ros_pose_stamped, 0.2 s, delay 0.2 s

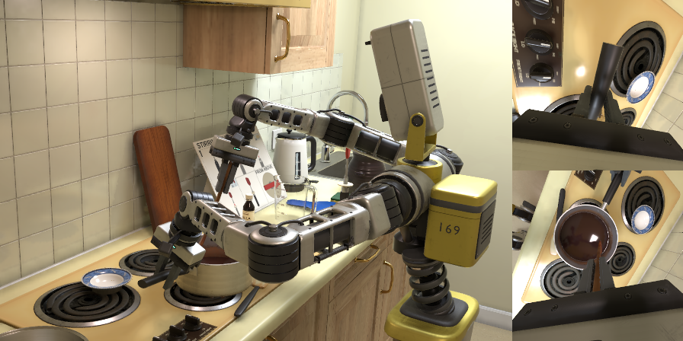R 477 169 253, 16 24 -96, 68 68 28, 9. L 465 402 93, 41 4 -91, 91 2 41, 23. Base. Camera -375 1341 673, 52 -81 -25, -83 -55 4
right_pose: {position: {x: 0.4767, y: 0.1693, z: 0.2534}, orientation: {x: 0.376, y: 0.915, z: 0.144, w: 0.028}}
right_gripper: {position: 0.0087}
left_pose: {position: {x: 0.4653, y: 0.4022, z: 0.0925}, orientation: {x: 0.682, y: 0.700, z: 0.163, w: 0.137}}
left_gripper: {position: 0.0229}
base: {forward: 0.0000, left: 0.0000, turn_left: 0.000}

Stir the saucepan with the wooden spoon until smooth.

right_pose: {position: {x: 0.4878, y: 0.1658, z: 0.2361}, orientation: {x: 0.376, y: 0.914, z: 0.148, w: 0.037}}
right_gripper: {position: 0.0000}
left_pose: {position: {x: 0.4657, y: 0.4022, z: 0.0923}, orientation: {x: 0.680, y: 0.702, z: 0.163, w: 0.138}}
left_gripper: {position: 0.0173}
base: {forward: -0.0001, left: 0.0000, turn_left: 0.000}
